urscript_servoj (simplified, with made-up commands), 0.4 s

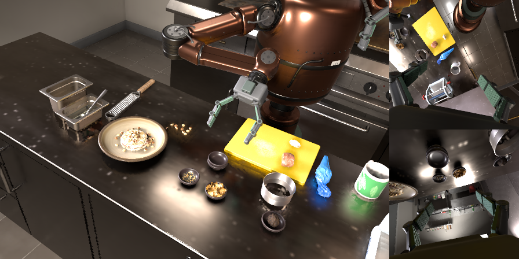R joints 23 81 -29 137 25 -101 99, 531 -512 169, 55 -59 -59, 73 69 -1, 120. L joints 139 23 -94 56 139 -100 62, 551 -97 452, 0 0 -100, 0 100 0, 138. Torso joints 418. Camera 1285 -850 835, -74 23 -63, 22 97 8
right: servoj([0.3962, 1.4128, -0.4975, 2.3915, 0.4417, -1.7637, 1.7225])
right: rq_move(33)
left: servoj([2.4248, 0.3968, -1.6370, 0.9822, 2.4244, -1.7417, 1.0789])
left: rq_move(0)
set_torso([0.418])

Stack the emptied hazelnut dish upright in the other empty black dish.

halt
